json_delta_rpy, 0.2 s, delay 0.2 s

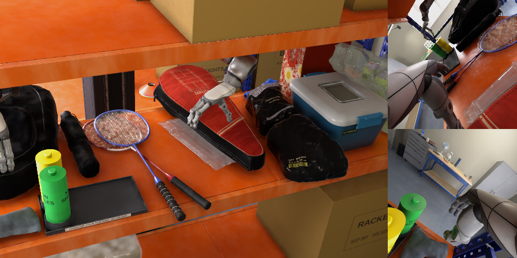R 649 -754 240, 20 -5 -98, 96 -20 20, 47, tips 13 19 134, 25 82 135, 6 82 135, -11 82 131. L 714 -77 158, 15 -13 -98, 16 98 -11, 104, tips 7 25 126, 25 -128 125, 6 -129 125, -11 -129 121. Base. Camera 1754 -1043 1064, -63 54 -55, 62 78 5

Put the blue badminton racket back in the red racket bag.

{"right": {"position": {"x": 11.6, "y": 47.8, "z": 2.9}, "rotation": {"roll": 0.4, "pitch": 1.4, "yaw": 4.2}, "grip": 0.40, "thumb": {"thumb_x": -0.7, "thumb_y": -8.2, "thumb_z": 0.9}, "index": {"index_x": 0.8, "index_y": 1.8, "index_z": -0.4}, "middle": {"middle_x": 0.2, "middle_y": 1.0, "middle_z": 0.0}}, "left": {"position": {"x": 15.1, "y": -3.6, "z": -7.2}, "rotation": {"roll": 0.4, "pitch": 0.0, "yaw": 0.4}}}
